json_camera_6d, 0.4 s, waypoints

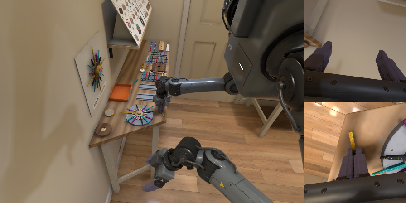R 54 56 1113, -3 75 66, -90 27 -34, 6. L -14 269 657, -58 57 58, -9 66 -75, 94. Base. Camera 794, 3 -75 -67
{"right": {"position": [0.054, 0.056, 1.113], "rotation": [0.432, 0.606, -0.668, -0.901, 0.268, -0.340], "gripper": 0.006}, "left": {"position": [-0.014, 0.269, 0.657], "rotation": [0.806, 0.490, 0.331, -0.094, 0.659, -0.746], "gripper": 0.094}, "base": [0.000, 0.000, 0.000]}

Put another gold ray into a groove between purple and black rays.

{"right": {"position": [0.047, 0.039, 1.090], "rotation": [0.568, 0.557, -0.605, -0.822, 0.360, -0.441], "gripper": 0.000}, "left": {"position": [-0.014, 0.269, 0.657], "rotation": [0.806, 0.490, 0.331, -0.094, 0.659, -0.746], "gripper": 0.094}, "base": [0.000, 0.000, 0.000]}
